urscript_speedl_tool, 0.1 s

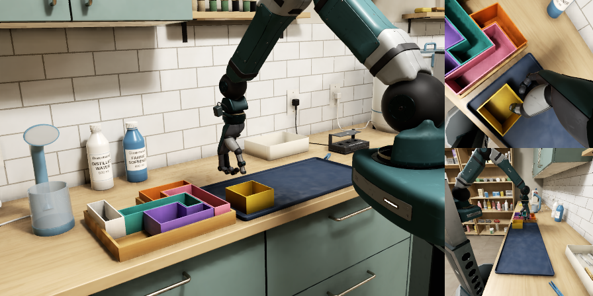R 34 345 1073, 39 80 -45, -53 60 60, 17, tips 15 37 124, 23 68 100, 4 69 106. Base. Camera 441, -1 25 97, 100 4 0

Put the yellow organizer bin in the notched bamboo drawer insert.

speedl(in_tool([-0.005, 0.000, 0.004, 0.00, 0.00, 0.00]), a=5)
rq_move(210)
set_thumb([0.000, 0.000, 0.000])
set_index([0.000, 0.000, 0.000])
set_middle([0.000, 0.000, 0.000])
set_base([0.000, 0.000, 0.00])
